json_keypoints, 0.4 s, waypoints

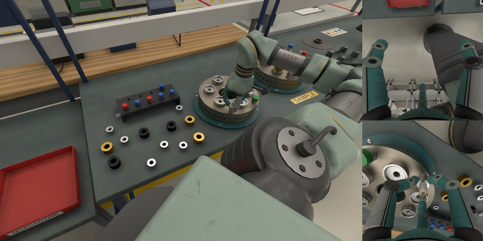R 206 -593 102, 1 0 -100, 51 86 0, 20, tips 0 -17 147, 16 9 146, -16 9 146. L 356 126 364, 0 0 -100, 0 -100 0, 142, tips 0 82 147, 71 -41 147, -71 -41 147. Base. Head -53 49. Camera 71 -65 583, 40 -53 -75, -80 -60 0
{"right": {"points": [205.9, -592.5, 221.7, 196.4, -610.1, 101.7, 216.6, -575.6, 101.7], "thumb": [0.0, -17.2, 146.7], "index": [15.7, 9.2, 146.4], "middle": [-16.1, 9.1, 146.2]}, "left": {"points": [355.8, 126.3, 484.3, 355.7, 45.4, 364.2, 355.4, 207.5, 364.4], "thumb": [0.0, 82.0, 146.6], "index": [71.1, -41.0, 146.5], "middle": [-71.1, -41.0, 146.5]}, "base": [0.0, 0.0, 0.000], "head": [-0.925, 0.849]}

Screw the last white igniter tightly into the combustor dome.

{"right": {"points": [205.5, -591.5, 222.0, 193.4, -593.9, 102.0, 217.8, -589.1, 102.0], "thumb": [0.0, 4.6, 134.9], "index": [-10.2, -6.0, 129.4], "middle": [8.7, -6.6, 129.1]}, "left": {"points": [355.8, 126.0, 484.4, 355.6, 45.2, 364.2, 355.4, 207.3, 364.6]}}
